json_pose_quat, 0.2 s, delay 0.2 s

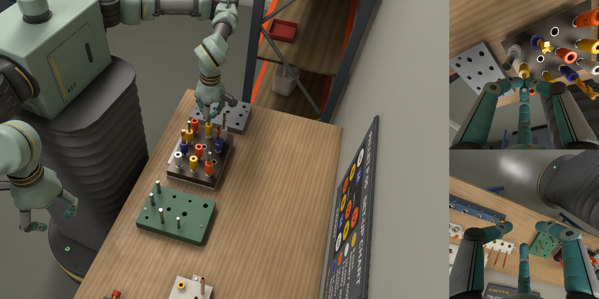R 281 -353 280, 0 0 -100, 0 100 0, 45, tips 0 -31 146, 26 15 146, -26 15 146. L 406 185 148, 0 0 -100, 25 -97 0, 6, tips 0 11 146, 9 -5 146, -10 -5 146. Base. Camera 759 -586 1041, -22 58 -78, 91 41 5
{"right": {"position": [0.281, -0.353, 0.280], "rotation": [0.001, 0.000, -1.000, 0.000], "gripper": 0.045, "thumb": [0.000, -0.031, 0.146], "index": [0.026, 0.015, 0.146], "middle": [-0.026, 0.015, 0.146]}, "left": {"position": [0.406, 0.185, 0.148], "rotation": [0.000, -0.992, -0.126, 0.001], "gripper": 0.006, "thumb": [0.000, 0.011, 0.146], "index": [0.009, -0.005, 0.146], "middle": [-0.010, -0.005, 0.146]}, "base": [0.000, 0.000, 0.000]}

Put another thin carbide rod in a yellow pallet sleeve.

{"right": {"position": [0.280, -0.352, 0.280], "index": [0.026, 0.015, 0.147], "middle": [-0.026, 0.015, 0.147]}, "left": {"position": [0.399, 0.126, 0.193], "rotation": [0.000, -0.993, -0.116, 0.000], "gripper": 0.026, "thumb": [0.000, 0.022, 0.146], "index": [0.019, -0.010, 0.146], "middle": [-0.019, -0.011, 0.146]}}
